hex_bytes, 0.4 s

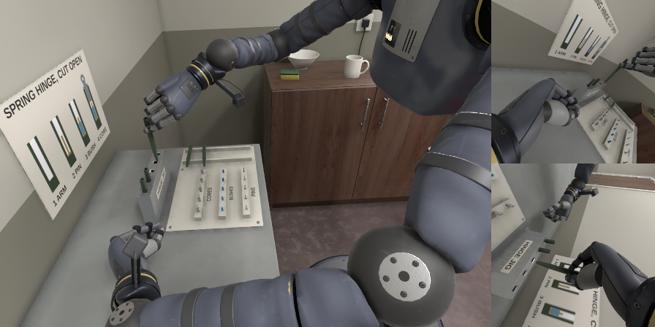R -216 307 580, -84 55 -1, -2 -6 -100, 0, tips 16 37 125, 16 58 126, 7 44 68, -10 41 61, -21 40 55. L -184 433 396, 31 34 89, 94 0 -33, 0, tips 14 -41 124, 21 -51 125, 4 -49 125, -12 -51 122, -28 -53 110. Base. Camera 499, -2 58 81, 100 3 0

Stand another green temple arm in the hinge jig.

8108908957C7762717FFF8008008008008008008008008008008008008008008008037FC7F7800800800FFF8008008007F2801801800800800800800800800800800800800800
